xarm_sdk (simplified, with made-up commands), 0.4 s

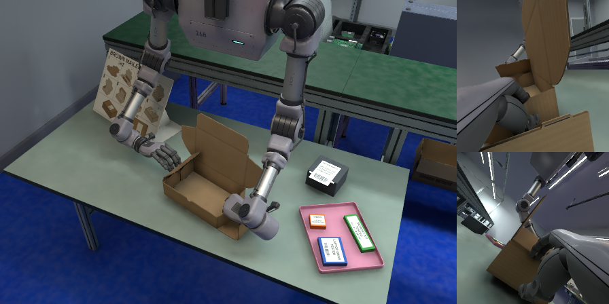R 155 -160 76, 14 77 -62, 12 61 78, 55, tips 15 12 125, 24 81 125, 5 82 125, -14 83 121, -36 83 109. L 192 122 30, -50 -29 -81, 13 91 -40, 0, tips 17 -44 122, 21 -55 126, 5 -54 125, -11 -51 123, -29 -49 109. Base. Camera 1083 508 1112, -69 -33 -65, -44 90 1
right.set_servo_cartesian([155.3, -160.1, 76.3, 128.6, -0.1, 169.3])
right.set_gripper_position(485)
right.move_thumb(14.8, 11.6, 124.7)
right.move_index(23.6, 80.7, 125.1)
right.move_middle(5.0, 81.9, 125.0)
right.move_ring(-14.0, 82.7, 121.3)
right.move_little(-35.5, 82.7, 109.3)
left.set_servo_cartesian([192.3, 121.6, 30.4, -153.9, -24.9, 160.3])
left.set_gripper_position(0)
left.move_thumb(16.6, -43.7, 121.7)
left.move_index(21.1, -55.3, 125.8)
left.move_middle(5.0, -53.6, 125.2)
left.move_ring(-11.1, -51.4, 123.5)
left.move_little(-28.5, -49.2, 108.9)
base.move(0.0, 0.0, 0.0)

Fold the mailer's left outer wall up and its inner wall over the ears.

right.set_servo_cartesian([161.7, -117.9, 81.8, 142.5, -0.1, 169.6])
right.set_gripper_position(503)
right.move_thumb(14.9, 12.1, 124.7)
right.move_index(23.9, 84.3, 125.8)
right.move_middle(5.0, 83.5, 125.4)
right.move_ring(-14.0, 82.3, 121.3)
right.move_little(-35.1, 82.2, 109.3)
left.set_servo_cartesian([188.8, 118.6, 26.1, -153.6, -25.1, 160.5])
left.set_gripper_position(5)
left.move_thumb(19.4, -71.3, 106.4)
left.move_index(19.0, -33.4, 115.4)
left.move_middle(5.0, -43.3, 119.5)
left.move_ring(-10.0, -43.1, 119.5)
left.move_little(-28.7, -49.1, 108.9)
base.move(-0.1, -0.5, 0.0)
